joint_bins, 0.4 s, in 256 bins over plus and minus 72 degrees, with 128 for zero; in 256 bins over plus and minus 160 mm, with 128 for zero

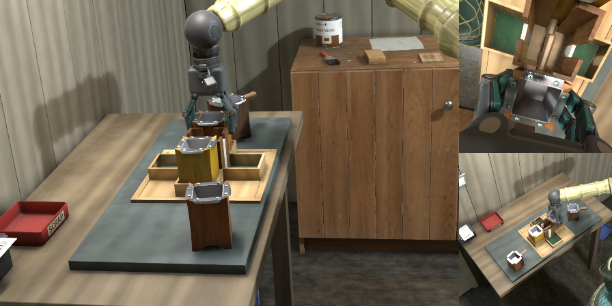R joints 138 58 38 107 -70 -76 -39, 691 -412 112, 0 0 -100, 96 -28 0, 84. Torso joints 518. Camera 775 1277 727, -7 -92 -38, -99 10 -8

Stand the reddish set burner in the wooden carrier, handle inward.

129 128 128 128 129 127 128 224 128
